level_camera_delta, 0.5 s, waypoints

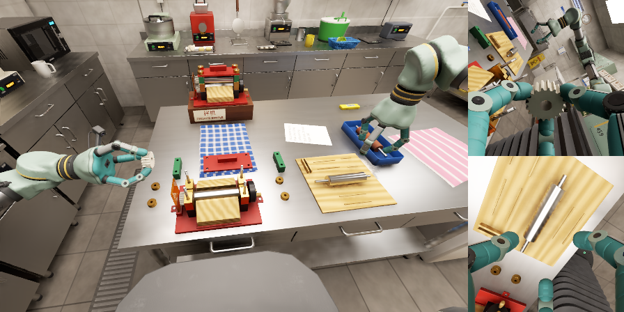R 413 373 421, 0 100 0, 13 0 -99, 66, tips 0 -41 147, 36 20 147, -36 20 146. L -218 332 318, 99 -1 12, -1 -100 0, 33, tips 0 24 145, 22 -12 146, -21 -12 146. Base. Head -7 45. Camera 570, 0 70 71, 100 0 0

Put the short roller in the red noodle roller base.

R495668499500500500501t500501500i500500500m500500500 L500500500500500500485t500490496i487507495m513507495 B500500500
